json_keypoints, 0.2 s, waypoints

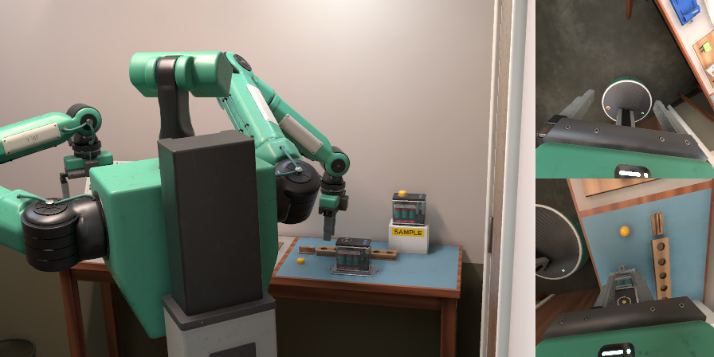R 388 -508 101, 6 7 -100, 76 -65 0, 35. L 463 108 280, 0 0 -100, 0 -100 0, 110. Camera -1248 378 806, 88 -38 -28, -41 -91 -5
{"right": {"points": [380.9, -516.4, 221.0, 367.2, -490.1, 101.5, 408.7, -525.8, 101.5]}, "left": {"points": [463.7, 107.9, 399.7, 463.4, 43.1, 279.6, 463.3, 173.1, 279.7]}}

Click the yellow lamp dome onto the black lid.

{"right": {"points": [413.5, -486.0, 198.5, 398.0, -462.4, 78.7, 439.8, -497.8, 78.8]}, "left": {"points": [463.4, 107.8, 399.7, 463.2, 42.9, 279.6, 463.0, 172.9, 279.7]}}
